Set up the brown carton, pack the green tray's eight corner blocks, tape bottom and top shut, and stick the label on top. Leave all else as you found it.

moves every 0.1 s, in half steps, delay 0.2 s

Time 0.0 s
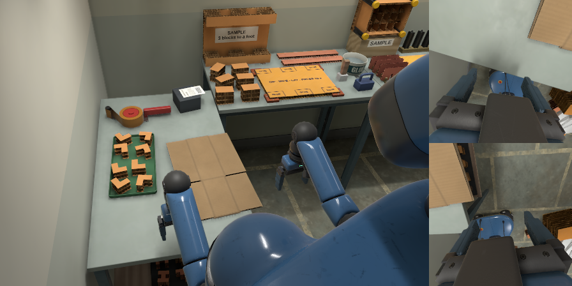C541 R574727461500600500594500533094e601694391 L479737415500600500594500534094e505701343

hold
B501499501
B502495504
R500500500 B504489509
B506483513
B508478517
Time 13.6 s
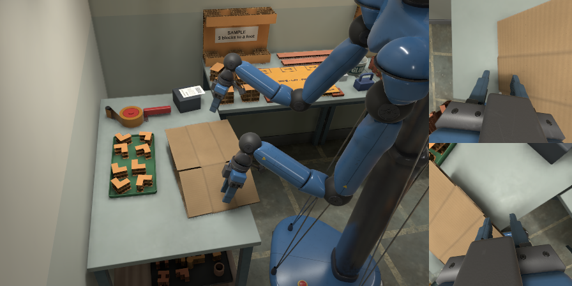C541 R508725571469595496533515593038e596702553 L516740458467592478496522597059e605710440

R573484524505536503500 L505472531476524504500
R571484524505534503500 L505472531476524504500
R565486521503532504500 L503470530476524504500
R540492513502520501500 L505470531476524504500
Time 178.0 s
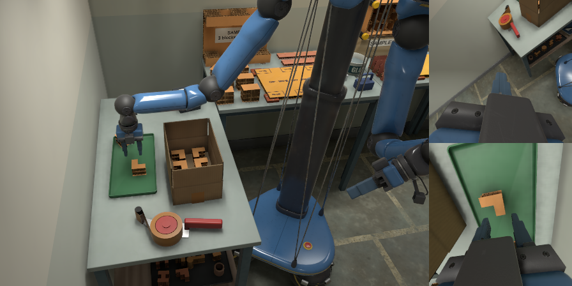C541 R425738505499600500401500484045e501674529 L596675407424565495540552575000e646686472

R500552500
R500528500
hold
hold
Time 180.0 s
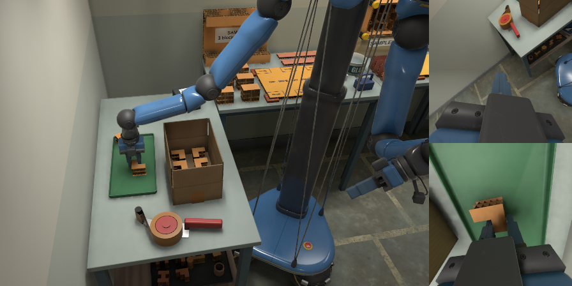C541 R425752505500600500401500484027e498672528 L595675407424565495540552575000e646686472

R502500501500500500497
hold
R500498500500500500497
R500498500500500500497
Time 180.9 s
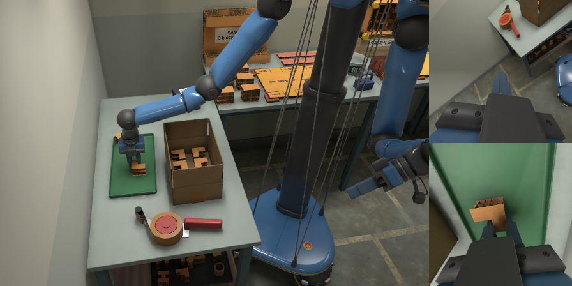C541 R425752505500600500401500484023e498672528 L595675407424565495540552575000e646686472

R504416500499500502497
R517402493496500503500
R529402485493498505500
R537406483492498507500
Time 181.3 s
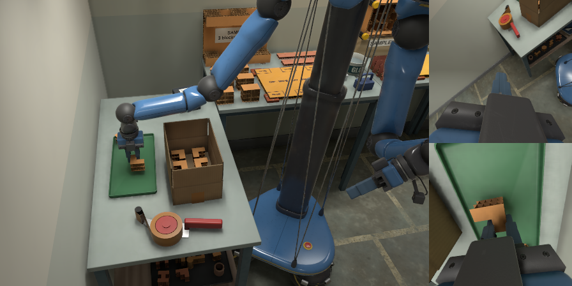C541 R426740504499600500401499484023e503676530 L595675406424565496540552575000e646686472

R540408482492498507500
R538408481492498507500
R541410480492498507500
R545416477488498514500
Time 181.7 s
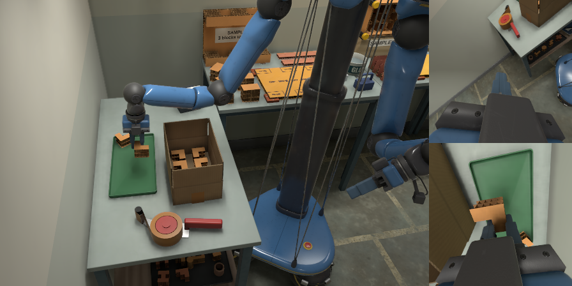C541 R434719500493600493402492483023e511680531 L595675407424565496540552575000e646686472

R551424474485500522500
R568444466484500519500
R582462460486498515500
R590482457489498508500
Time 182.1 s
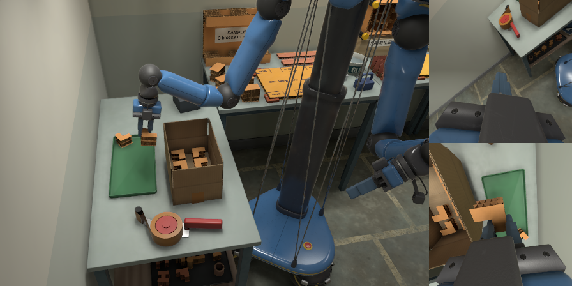C541 R444701495480597484404477484023e521685532 L595675407424565496540552575000e646686472

R593496456492498503500
R594500457493496501500
R594500459
R595500460498498499500
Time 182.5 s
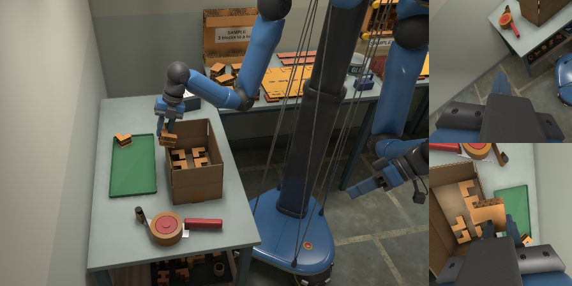C541 R464698486474594477406470484023e536689535 L596675407424565495540552575000e646686472

R590500462498498499500
R554500475
R517502493
R500502500
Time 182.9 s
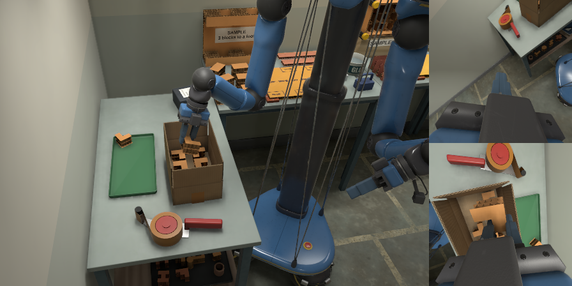C541 R484698477475593475406470483023e544690538 L596675407424565495540552575000e646686472

hold
hold
hold
R504544502509500491500
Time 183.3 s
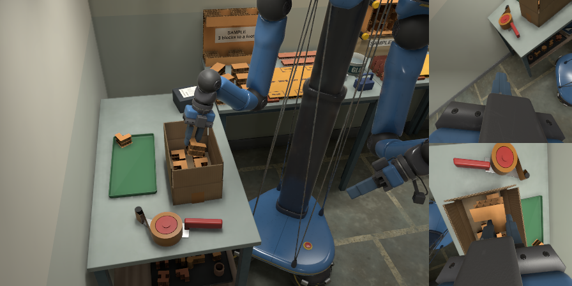C541 R484698477475593475406470483023e544690539 L595675407424565495540552575000e646686472

R506588505518500482500
R505604507521500479500
R504602506521500479500
R506600505521500479500
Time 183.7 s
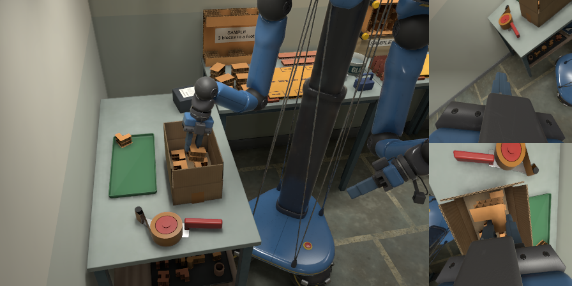C541 R485710478483597483404480481023e544690539 L596675407424565495540552575000e646686472

R513598504520500481500
R535586497512500488500
R554574491505500494500
R544566492
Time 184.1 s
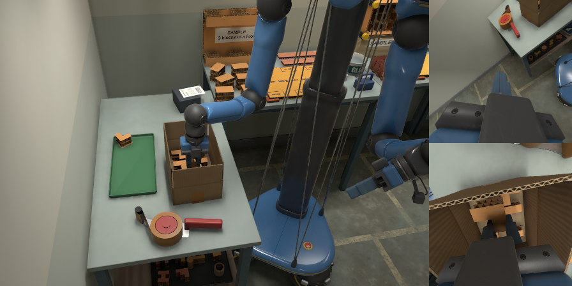C541 R487733478498600499402498479023e543690537 L595675406424565495540552575000e646686472

R520562496
R504552500
R500538500500500500511
R498518499
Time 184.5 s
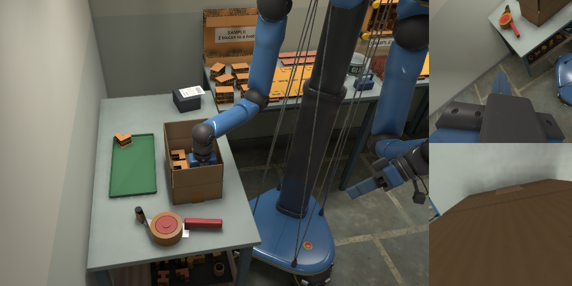C541 R495748477500600500402500479023e545690539 L596675407424565495540552575000e646686472

hold
R500498500
R502500501
hold
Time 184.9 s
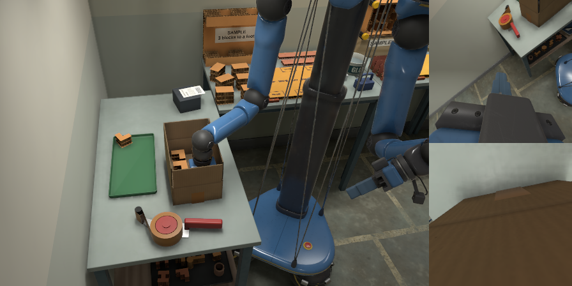C541 R495751477500600500402500479027e545690539 L595675406424565496540552575000e646686472

hold
hold
R497454501
R490412502
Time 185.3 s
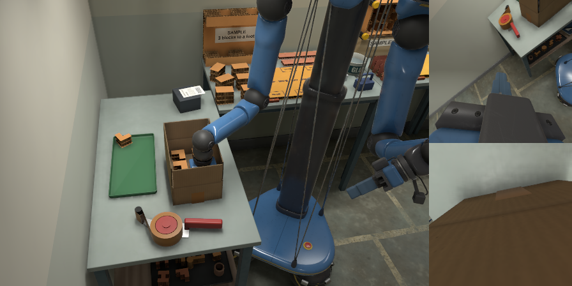C541 R495752477500600500402500479034e545690539 L595675407424565495540552575000e646686472

R467408508
R449418513
R458416508495500506500
R479408501488500512500
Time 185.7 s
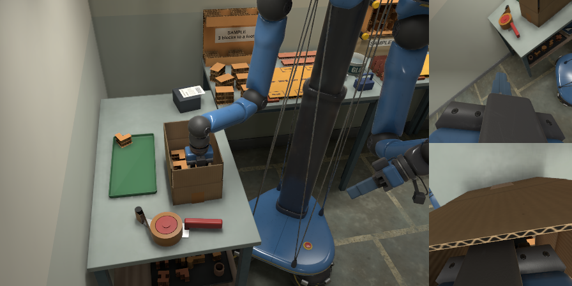C541 R488733479500600500402500479034e542690536 L596675407424565495540552575000e646686472

R492404498480500517500
R491404496478498523511
R471412499481496524500
R445426504487494522500
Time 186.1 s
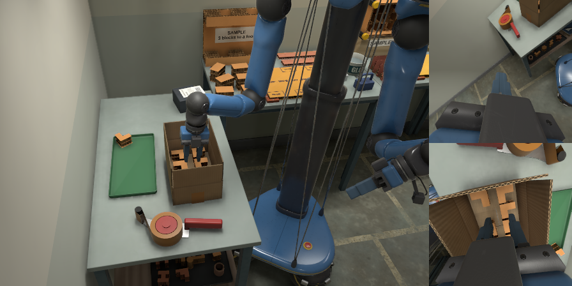C541 R485712478487598486403484479034e542690537 L595675406424565496540552575000e646686472

R420448510496492518500
R404468515503490512500
R399482524506490505500
R402492532506488501500
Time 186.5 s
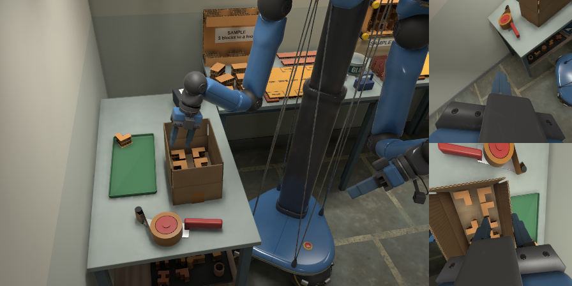C541 R469700480475595481408470475045e535688533 L596675407424565495540552575000e646686472

R407506539510488498500
R411518545513488495500
R415526550513488495500
R417530555512490499500
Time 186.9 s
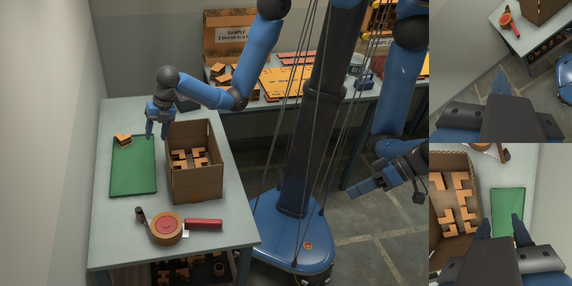C541 R447701489479597485410475464045e521684530 L595675407424565495540552575000e646686472

R422532560510490503500
R424530565509488504500
R430530570507488504500
R434530575507488504500
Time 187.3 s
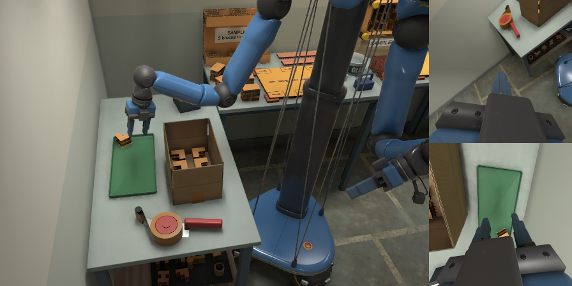C541 R429708502480597491414478454045e511681532 L595675406424565496540552575000e646686472

R440536577509488504500
R444544577509490504500
R452552575510490503500
R459558575510488503500
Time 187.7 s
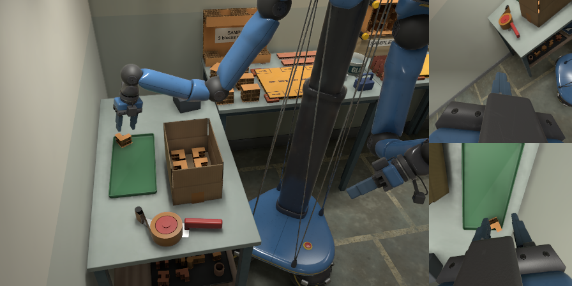C541 R416716519478597495419479446045e505678537 L595675407424565495540552575000e646686472

R463564575509488504500
R466566575507488504500
R468566574507488504500
R471560568507490504500
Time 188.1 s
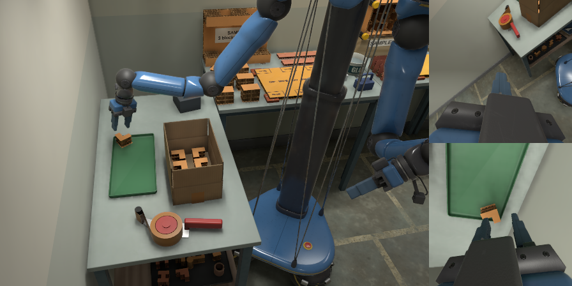C541 R407729535477597499425481437045e500675542 L595675406424565496540552575000e646686472

R484538541505494503500
R494514513
hold
hold
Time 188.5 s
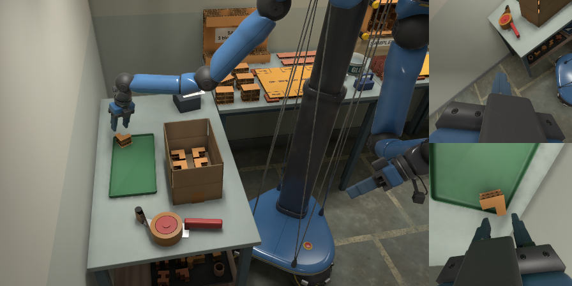C541 R402738545476597501428483433045e496673545 L595675407424565495540552575000e646686472

hold
hold
R491534500
R481568497
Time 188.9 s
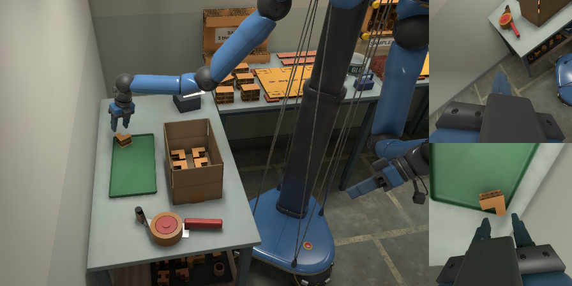C541 R403738545475597501428483433045e497673545 L595675406424565496540552575000e646686472

R481568497
R487550500
R493526501
R500506500
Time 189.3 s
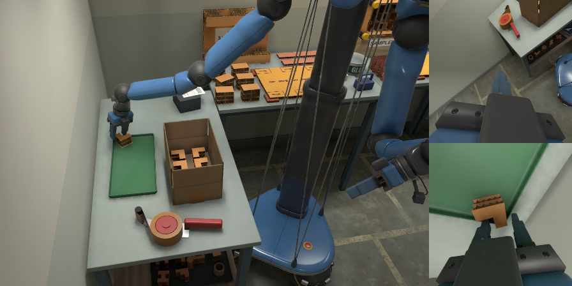C541 R399751544476597501428483433045e488666545 L595675407424565495540552575000e646686472

R503500499
R503502499500502500497
hold
hold
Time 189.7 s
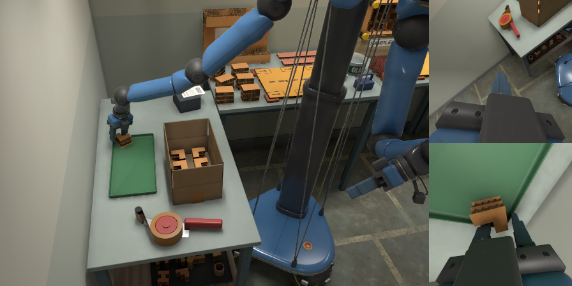C541 R399752544475597501428483433045e487665545 L596675407424565495540552575000e646686472

R500500500
R500500500500500500497
hold
R500500500500500500497
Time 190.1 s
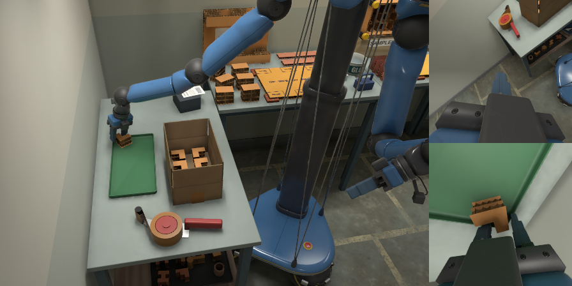C541 R399752544476597502428483433039e487665545 L595675407424565496540552575000e646686472

hold
R500498500500500500497
hold
R500500500500500500497
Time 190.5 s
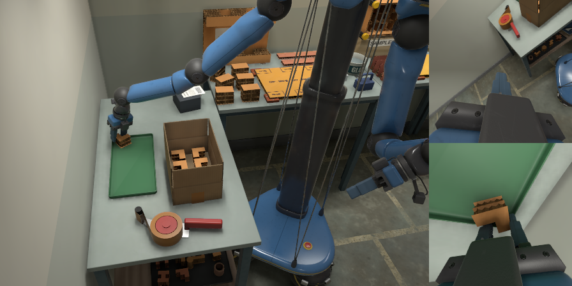C541 R399752544476597502428483433033e487665545 L595675407424565495540552575000e646686472

hold
R499500502500500500497
hold
R500500500500500500497
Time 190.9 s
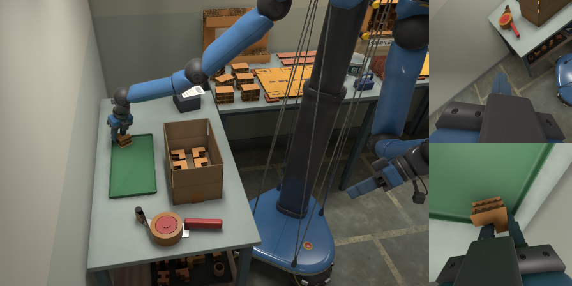C541 R399752544476597502428483433028e487665545 L595675407424565495540552575000e646686472

hold
R500500500500500500497
hold
R500502500499500502497
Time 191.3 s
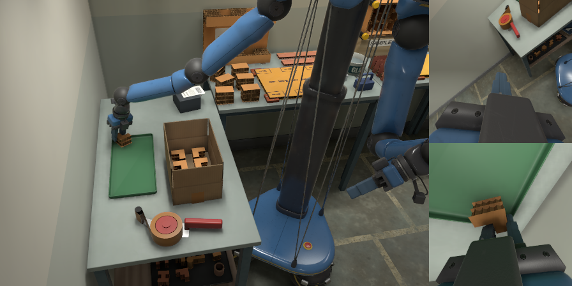C541 R399752545476597502428483433026e487665545 L595675407424565495540552575000e646686472

R500502500499500502497
R500502500500500500497
R500502500500500500497
R500496500498500499497
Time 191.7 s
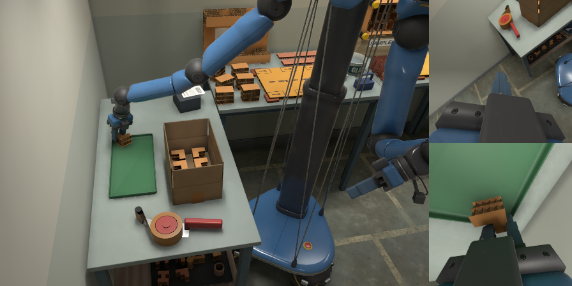C541 R399752545476597502428483433025e487665545 L596675407424565495540552575000e646686472

R501462498
R504426497499500502497
R517408488498502504497
R536406477496508503500
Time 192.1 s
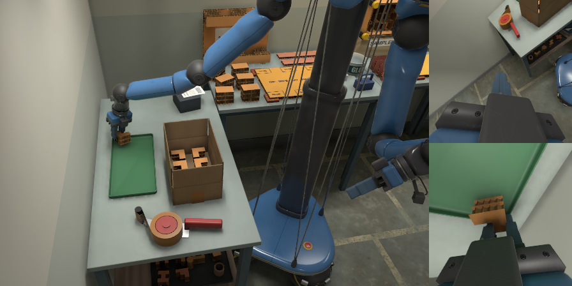C541 R399744544476597501428483433024e492669545 L595675407424565495540552575000e646686472

R546408469495510502497
R551410465492512503497
R551412465492512503500
R551414465493512501497
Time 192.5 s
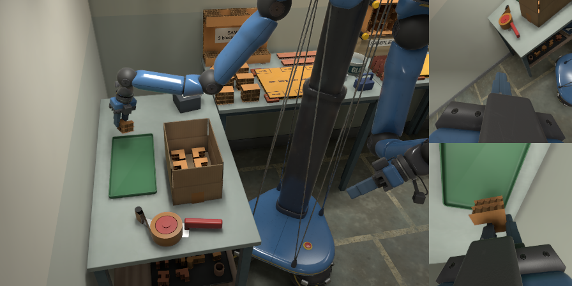C541 R408724538473596499424478439023e503677543 L596675407424565495540552575000e646686472

R555418460492512503500
R561424457492512503500
R568436451492512503500
R577450447492512503500
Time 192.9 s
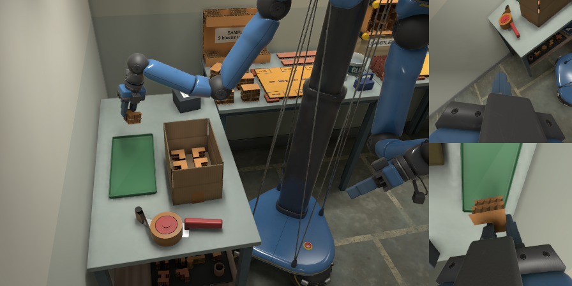C541 R421706530471596496419473448023e511681541 L595675407424565495540552575000e646686472

R584468443492512503500
R586484442493512501500
R587494440493510501500
R588498438494510504500
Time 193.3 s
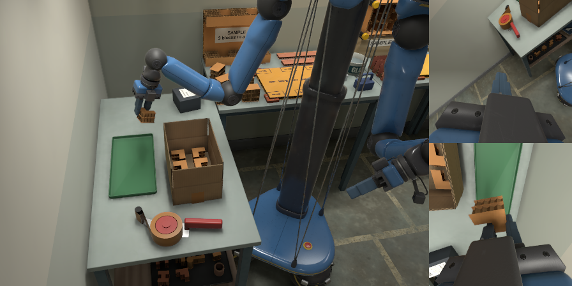C541 R439698518468594494415468457023e523686538 L595675406424565495540552575000e646686472

R590500439494512504500
R589500441492512503500
R589498441492510503500
R590498439493510501500
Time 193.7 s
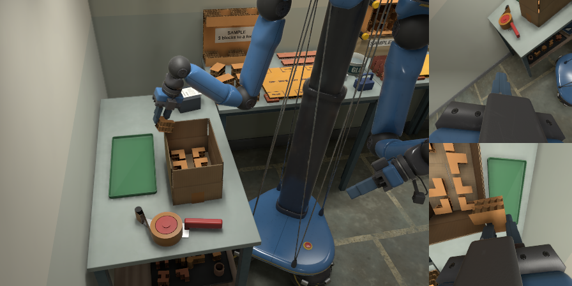C541 R458698504464593492413464466023e537689539 L595675406424565495540552575000e646686472

R587500440493512501500
R586500442492512503500
R560500458
R524500483497502501500
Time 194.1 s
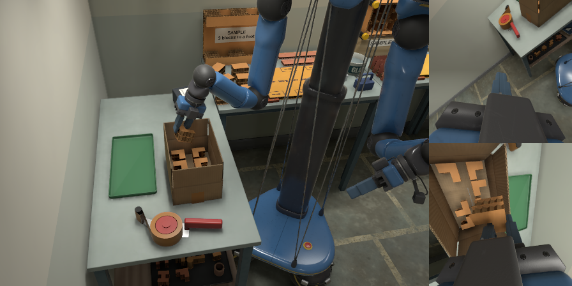C541 R478698491462592491411460476023e547690542 L595675407424565495540552575000e646686472

hold
hold
R500500500499500497500
R501502498
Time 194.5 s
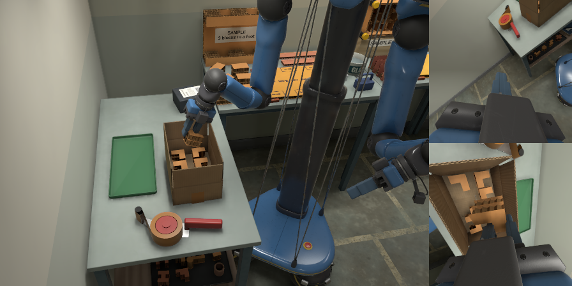C541 R481698489461592490411460477023e548690543 L595675407424565495540552575000e646686472

R502532501506500492500
R505574504516502481500
R506598505519504474500
R506600505520504472500
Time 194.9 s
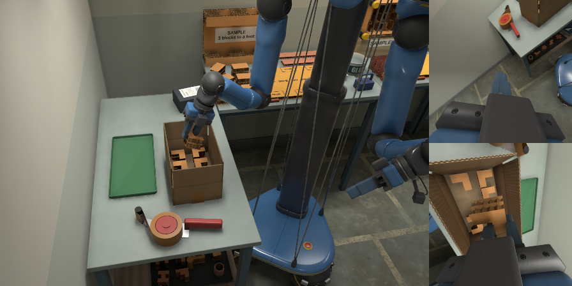C541 R481706490468595496408468476023e547690542 L596675407424565495540552575000e646686472

R506598505520506472500
R510594507520506472500
R527586509518502477500
R548576510511500487500
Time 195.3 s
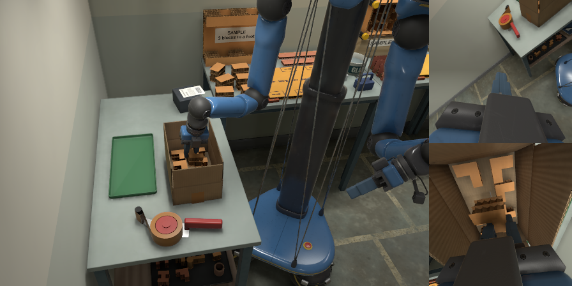C541 R483728491490599512403493477023e544690539 L595675407424565495540552575000e646686472

R546570507503500495500
R527568504
R510558503
R500544500500500500511
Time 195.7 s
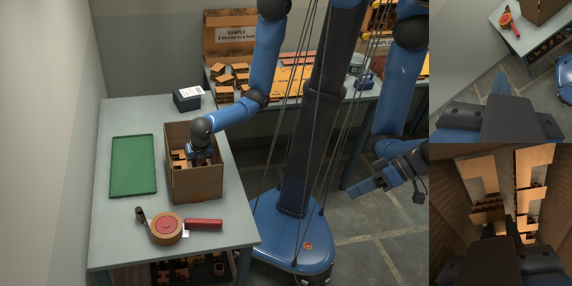C541 R491745492496598517403500477023e547690542 L596675407424565495540552575000e646686472

R498524499
R498508499
hold
hold
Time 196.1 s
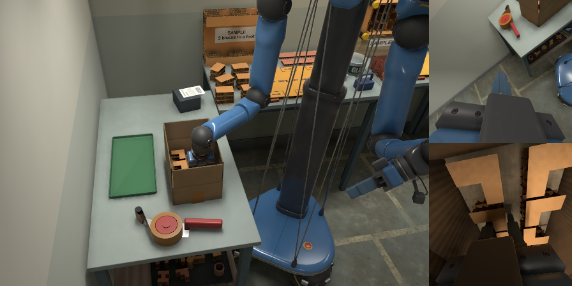C541 R491751492496598517403500477034e547690542 L595675406424565496540552575000e646686472

hold
hold
hold
R496454498 L509522487510490498500
R489412499 L517546475521482499500
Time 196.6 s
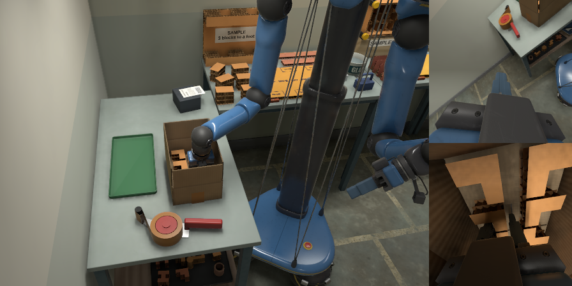C541 R491751492496598517403500477034e547690542 L595675407424565495540552575000e646686472

R469406496496500503500 L521554470525478499500
R451412491494500508500 L522552469523478498500
R460412491488496516500 L519550469523478498500
R481408493482494523500 L519552471524476496500
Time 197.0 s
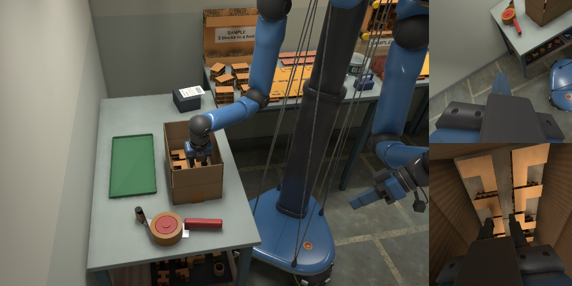C541 R487734492494599515403498477034e544690539 L599685401425566495530539587000e647686473

R491402496478494527500 L519552471523476498500
R498402490478496527500 L521550470523478498500
R517420466477502520500 L523550471523478498500
R536446435476506508500 L521552470523478498500
